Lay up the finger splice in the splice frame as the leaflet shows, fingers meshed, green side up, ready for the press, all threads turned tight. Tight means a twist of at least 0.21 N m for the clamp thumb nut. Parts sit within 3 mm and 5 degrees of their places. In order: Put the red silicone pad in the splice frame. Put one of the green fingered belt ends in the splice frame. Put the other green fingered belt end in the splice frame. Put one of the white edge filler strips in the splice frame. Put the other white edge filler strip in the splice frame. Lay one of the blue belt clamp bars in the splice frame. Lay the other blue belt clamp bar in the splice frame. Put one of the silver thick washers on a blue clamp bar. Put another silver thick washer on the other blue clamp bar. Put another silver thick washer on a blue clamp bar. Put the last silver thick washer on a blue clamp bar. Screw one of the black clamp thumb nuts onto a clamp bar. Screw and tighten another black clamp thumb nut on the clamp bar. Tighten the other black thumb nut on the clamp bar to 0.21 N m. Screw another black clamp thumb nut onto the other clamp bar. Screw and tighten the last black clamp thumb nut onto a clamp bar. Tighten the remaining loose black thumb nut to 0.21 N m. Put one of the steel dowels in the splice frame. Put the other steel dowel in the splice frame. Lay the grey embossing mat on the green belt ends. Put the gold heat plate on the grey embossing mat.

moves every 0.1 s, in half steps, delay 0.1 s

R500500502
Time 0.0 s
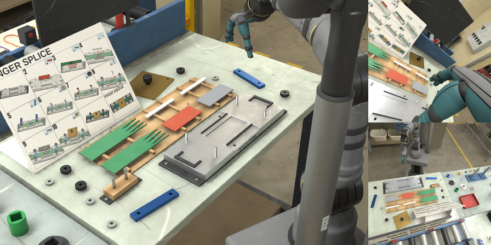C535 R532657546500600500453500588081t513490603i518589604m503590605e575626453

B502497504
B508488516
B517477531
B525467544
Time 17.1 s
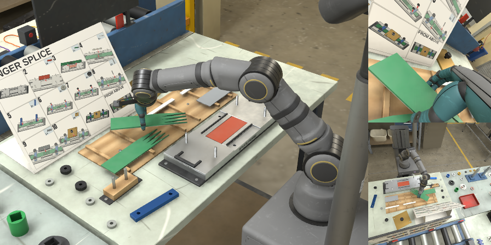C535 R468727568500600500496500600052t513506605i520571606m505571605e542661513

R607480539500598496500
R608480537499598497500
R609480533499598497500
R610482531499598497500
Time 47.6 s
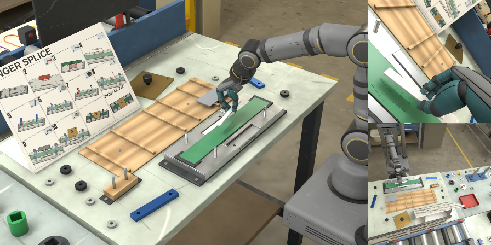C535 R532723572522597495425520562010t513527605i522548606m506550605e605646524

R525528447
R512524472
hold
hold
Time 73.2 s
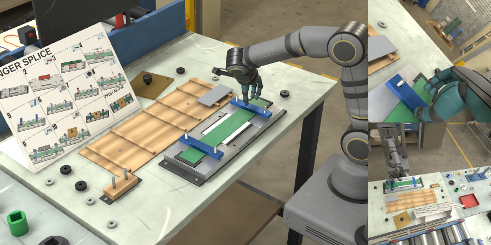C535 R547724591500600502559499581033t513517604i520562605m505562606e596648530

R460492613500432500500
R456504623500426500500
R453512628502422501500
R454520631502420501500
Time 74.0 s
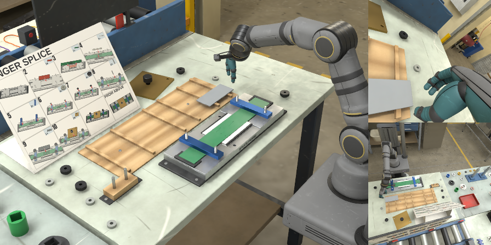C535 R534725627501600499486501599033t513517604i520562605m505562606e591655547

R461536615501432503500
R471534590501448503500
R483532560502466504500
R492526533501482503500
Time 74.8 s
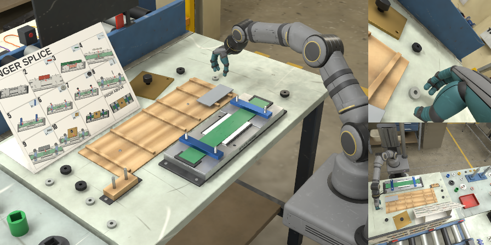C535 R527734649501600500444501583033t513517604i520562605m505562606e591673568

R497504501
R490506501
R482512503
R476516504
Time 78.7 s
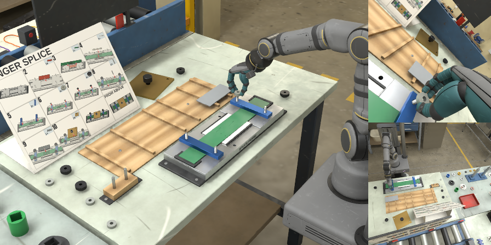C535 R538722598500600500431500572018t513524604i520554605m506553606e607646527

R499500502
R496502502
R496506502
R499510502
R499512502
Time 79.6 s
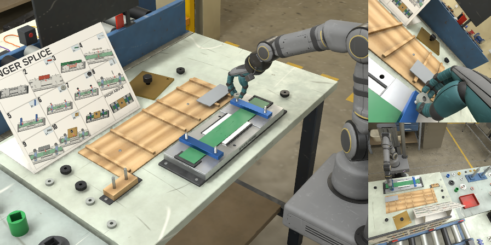C535 R538725598500600500431500572017t513524604i520554605m505553605e607646529

R499514502
R499514502
R500514500
hold
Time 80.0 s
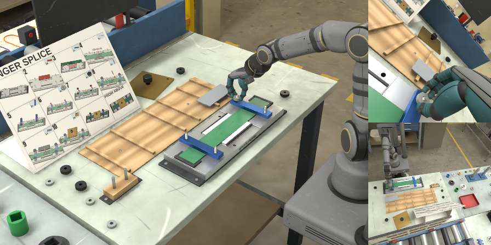C535 R537727598500600500431500572017t513523604i520553605m505553605e607646530

hold
hold
hold
Rt500505499m500496499
Rt500502500i500499500m500499500
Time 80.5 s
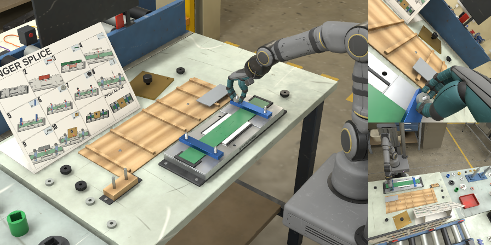C535 R537728598500600500431500572018t513523604i520553605m505553605e607646530

Rt500499500i500501500m500501500
Rt500499500i500502500
Rt500498500i500502500m500502500
Ri500502500
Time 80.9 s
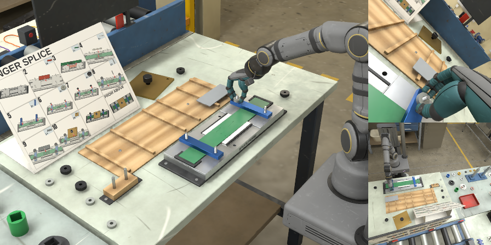C535 R537728598500600500431500572021t513522604i520555605m505554605e607646530

hold
Rt500501500i500501500m500502500
Rt500499500i500503500m500503500
R501492503t500498500i500504500m500504500
R499482502i500503500
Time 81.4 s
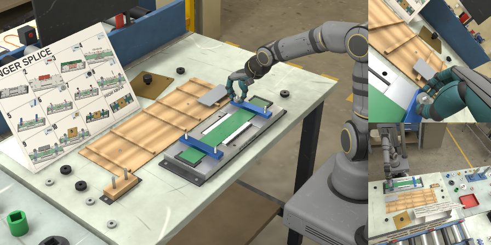C535 R537728598500600500431500572025t513521604i520558605m505558606e607646530

R500466500
R500454500t500499500
R500454500
R501462503
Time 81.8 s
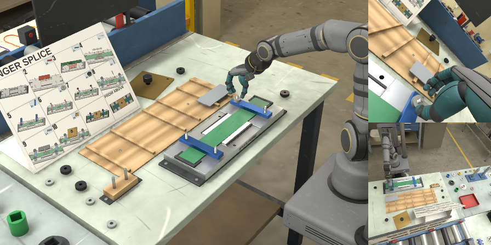C535 R537723598500600500431500572029t513519604i520560605m505560606e607646528

R501476503
hold
hold
hold
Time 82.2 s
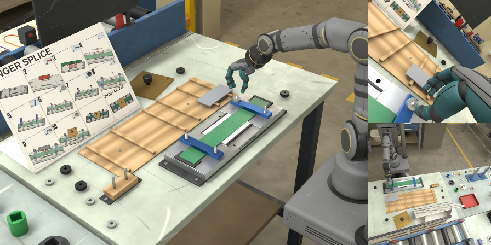C535 R538719598500600500431500572029t513519604i520560605m505560606e607646526

hold
B500502500
B501510500
B501520500
B502531500
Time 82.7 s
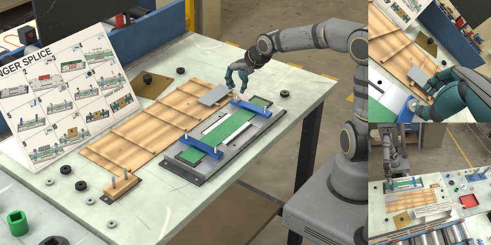C535 R535719595499600500431500572029t513519604i520560605m505560606e604646523

B502541500
B503550501
B504557501
B504563500
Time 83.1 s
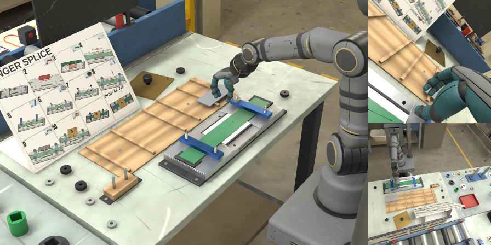C535 R523719582499600500431500572029t513519604i520560605m505560606e595646513

B504566500
B504568500
B504568500
B504567501
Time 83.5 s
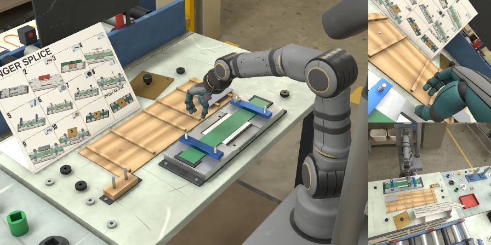C535 R501719559500600500431500572029t513519604i520560605m505560606e571646487

B504563501
B504557500
B503550500
B502542500
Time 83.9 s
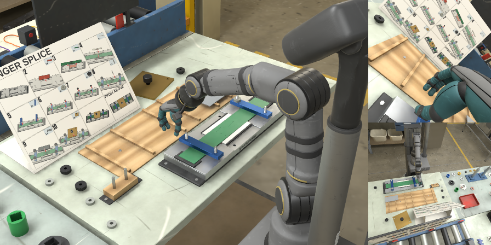C535 R484719540500600500430500572029t513519604i520560605m505560606e554646469

B502532500
B502522500
B501511500
hold
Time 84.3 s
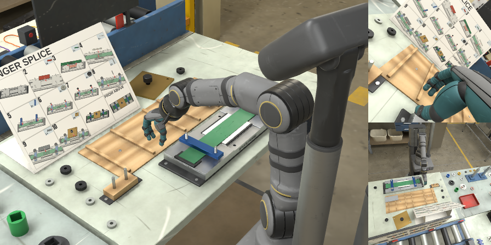C535 R477719533500600500431500572029t513519604i520560605m505560606e547646462

hold
hold
R498500499
hold
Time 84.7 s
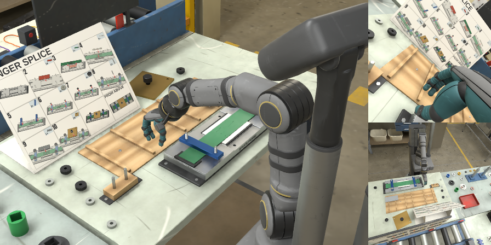C535 R477719533500600500430500572029t513519604i520560605m505560606e547646462

hold
R487502499500492500500t500498500i500502500m500502499
R471504494500482500500
R442510488500464500500t500498500m500502500
R414514483500448500500
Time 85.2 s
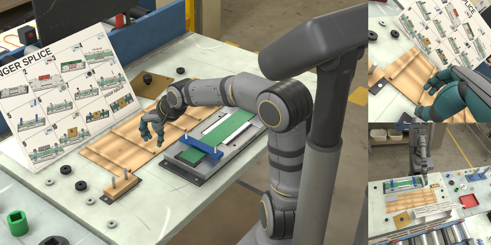C535 R475719532500600500427500568032t513517604i520562605m505561605e547646463

R391518479500436500500
R375520475500432500500
R365522472499434502500
R359522471499438502500
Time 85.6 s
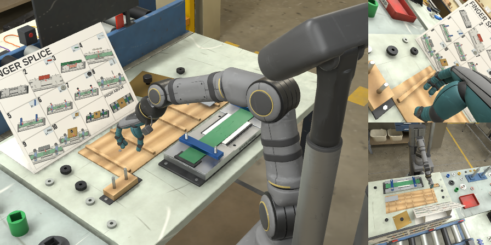C535 R458722529501600500408501540033t513517604i520562605m505562605e544649475

R355524469499448502500
R349524467501458503500
R346528465501470503500
R345530467502480501500
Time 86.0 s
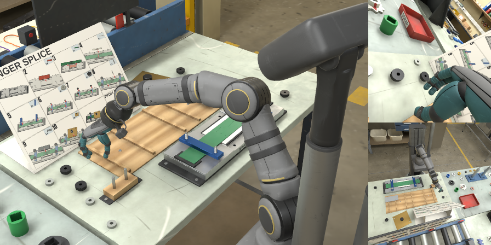C535 R435726525500600499401500513033t513517604i520562605m505562605e532660490

R357532470502488501500
R378534473
R414534480
R449530488
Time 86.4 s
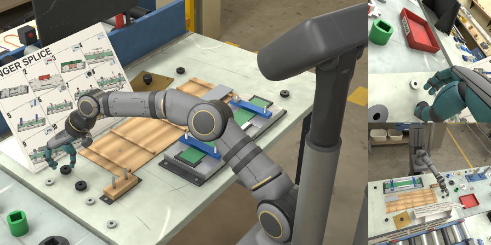C535 R413731521501600500400501505033t513517604i520562605m505562605e513675493

hold
hold
R497502501
hold
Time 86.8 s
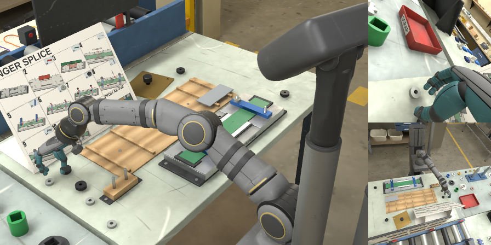C535 R408734520500600500400500506033t513517604i520562605m505562605e507682491

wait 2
R498502496
R492504493
R487512487
R482516484
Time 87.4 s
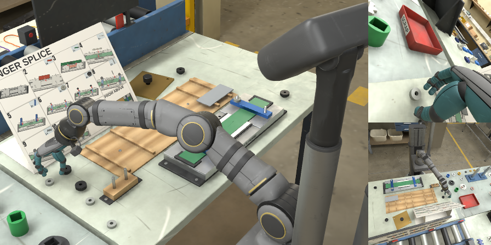C535 R407735519500600500400500506033t513517604i520562605m505562605e506683491

R485522486
R487524490t500503500i500497500m500497500
R494522494t500505500i500495500m500495500
R498520499t500505500i500495500m500495500
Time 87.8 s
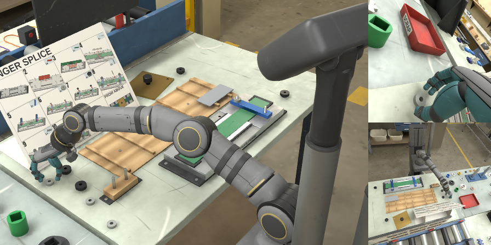C535 R405738517500600500400500506030t513518604i520560605m505561605e504685490

R500514500t500504500i500495500m500495500
Rt500504500i500495500m500495500
Rt500504500i500495500m500495500
Rt500504500i500495500m500495500
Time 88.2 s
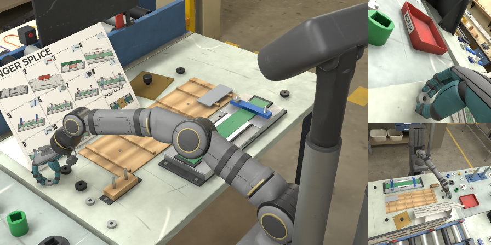C535 R405740517500600500400500506020t513522605i520554605m505555606e504686490

Rt500501500i500499500m500499500
Rt500505499i499498499m500498499
R502500501t501509498i499497499m500496498
R502488501
R503472502t501510498i499496499m500495498
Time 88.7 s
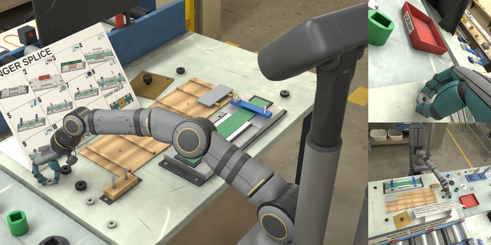C535 R405740517500600500400500506018t513523605i520553605m505553605e504685490

R516458508500506500500i499495499
R538454514500512500500t500509498
R572454527500522500500t500506498i500497499m500496499
R603456539500532500500
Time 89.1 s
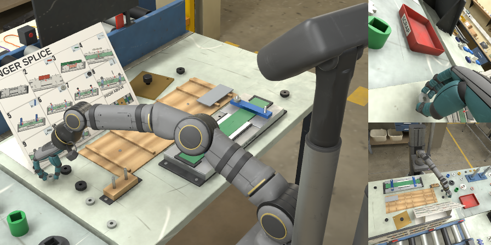C535 R408734518500600500400500509017t513523605i520552606m505553605e509678490

R627460549500538500500
R639464552498542499500t500508498
R645470555498544499500i499496499m500496498
R645472555498544499500t500509498m500495498
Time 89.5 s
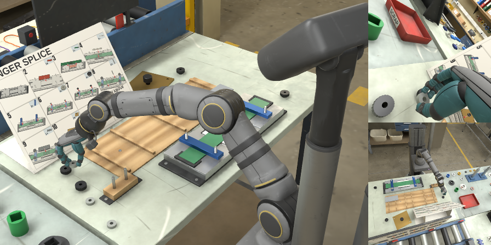C535 R424729524499600500404499526017t513523604i520552605m505553606e520665488

R645474555498544499500
R645476555499544497500
R646478556499544497500
R646480556499544497500
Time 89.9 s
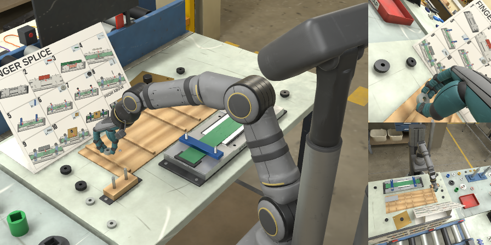C535 R447724532499600500413499549017t513523604i520552605m505553605e534654481

R645480558498544499500
R643482557498544499500
R643484557498546499500
R641486553501544498500
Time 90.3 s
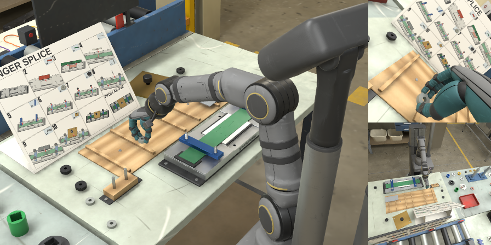C535 R470721540499600500427500568017t513523604i520552605m505553605e543648472

R630492548501540498500
R611498541501534498500
R576508529498524499500
R545512518t500508498m500496498
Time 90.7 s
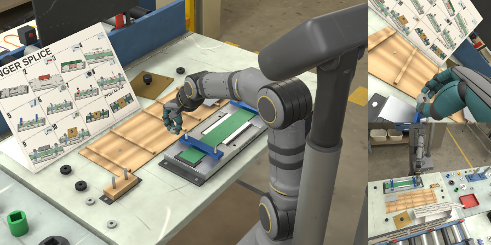C535 R493720548500600500446500584017t513523604i520552605m505553606e548646464

R520512510t500506499i500497500m500497499
hold
Ri500497499
hold
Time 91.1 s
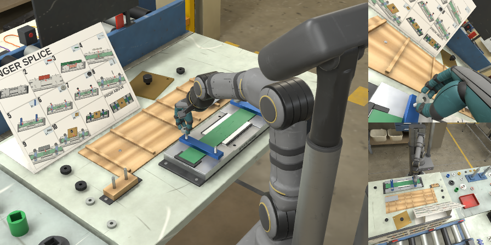C535 R497722549500600500449500586018t513523605i520552606m505553606e548646465

hold
hold
R502502501500502500500
R503504502
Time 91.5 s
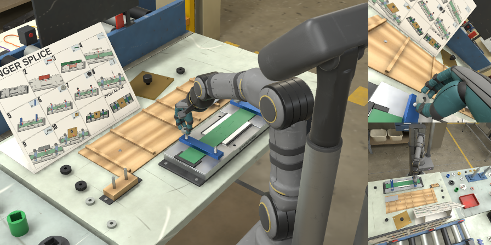C535 R497722549500600500449500586017t513523605i521552605m506553606e548646465

R505508503
R503510502
R502514501
R502514501
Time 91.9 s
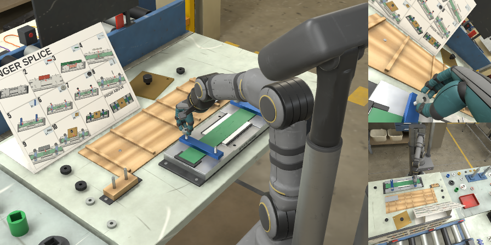C535 R498723550500600500450500586017t513523605i521552605m506553606e548646465

R499514502
R499514502
R499514502
R500514500
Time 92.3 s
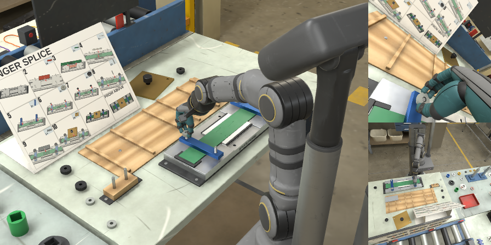C535 R498725550500600500450500586017t513523605i521552605m506553606e548646466

R500514500
R500514500
R500512500
hold
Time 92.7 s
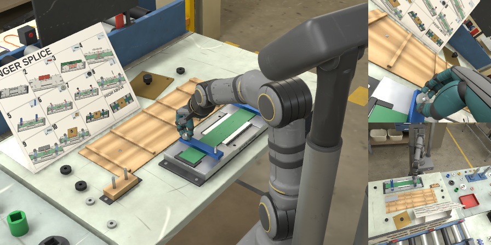C535 R498727550500600500450500586017t513523605i521552605m506553606e548646467

hold
hold
Rt501505499i499498500
Rt500502500i500499500m500499500
Rt500499500i500501500m500501500
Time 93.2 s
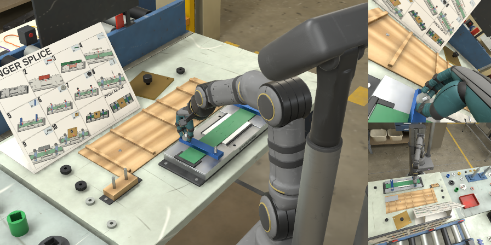C535 R498728550500600500450500586018t513523605i521552606m506553606e548647467

Rt500498500
Rt500498500i500502500m500502500
Rt500497500i500503500m500503500
Rt500497500m500503500
Rt500496500m500503500
hold
Rt500497500m500502500
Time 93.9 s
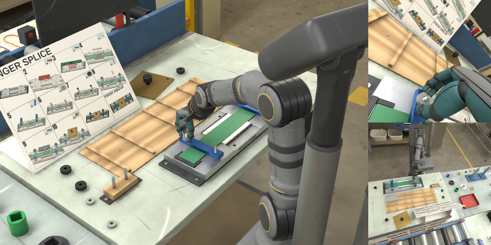C535 R498728550500600500450500586025t513519605i521556606m505557605e548647467

R501498503t500496500i500503500m500505500
R499486502t500494500i500506500m500508500
R498472499
R488458493500498500500t501500500i499503500m500502500
R474452484500492500500t500502500m500498500
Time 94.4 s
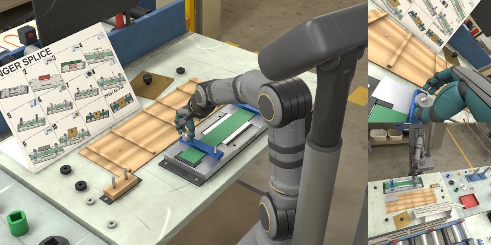C535 R498726550500600500450500586037t513513605i521562606m506565605e548646466

R446452470500484500500t500503500
R419458453500476500500
R396468437500470500500
R382478424500464500500
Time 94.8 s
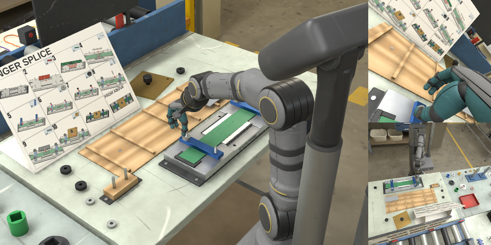C535 R489719545500600500442500582034t513516605i520562606m505562605e547646464

R380488416500462500500
R382496410500460500500
R385502404500460500500
R388508399499460502500
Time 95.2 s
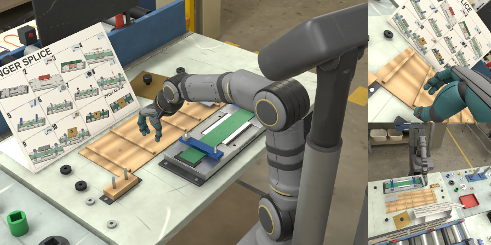C535 R470717532501600500427500568033t513516605i520562606m505562605e545646465

R394514394499462502500
R400522391499462502500
R408534390500462500500e468512525
R416544395500466500500
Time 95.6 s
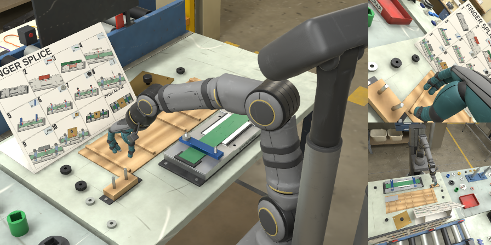C535 R453719515500600500414500551033t513516605i520562606m505562605e540648468

R431558414499472502500
R447566433499478502500
R468564457499486502500
R484556476
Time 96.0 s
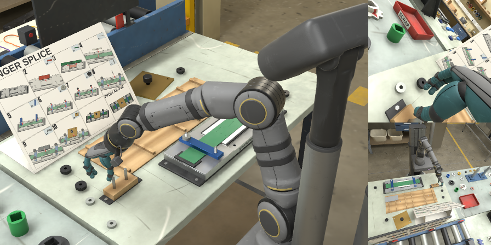C535 R442727503500600500408500539033t513516605i520562606m505562605e535650471

R495538490
hold
hold
hold
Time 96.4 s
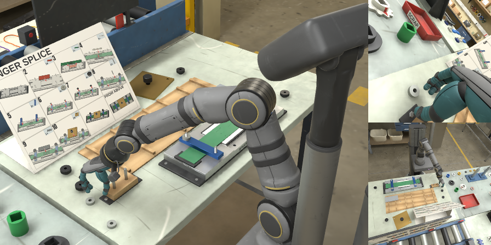C535 R440734500500600500407500536033t513516605i520562606m505562605e532651473

hold
R496502500
R489504495
R479510492500498500500
R474516489
